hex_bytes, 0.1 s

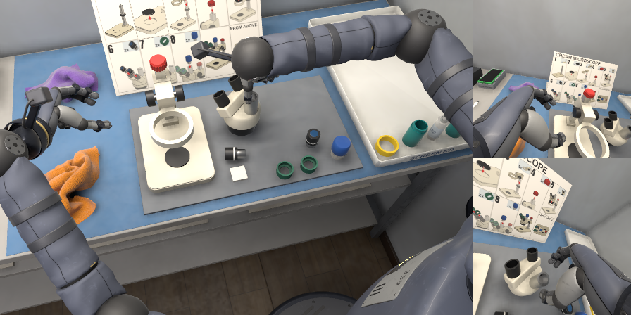R 49 694 602, -1 100 1, 26 -1 96, 52, tips 15 13 124, 23 80 125, 7 80 125, -10 40 66, -21 39 60. L -254 624 476, 63 67 39, 53 0 -85, 56, tips 15 -12 124, 24 -82 125, 7 -82 125, -10 -40 66, -21 -39 59. Base. Camera 1671, 2 86 52, 100 -2 0

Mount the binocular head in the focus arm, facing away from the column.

8008008008008008007658008008008008008008008008008008008008008008008008008008008008006AB800800800800800800800800800800800800800800800800800800
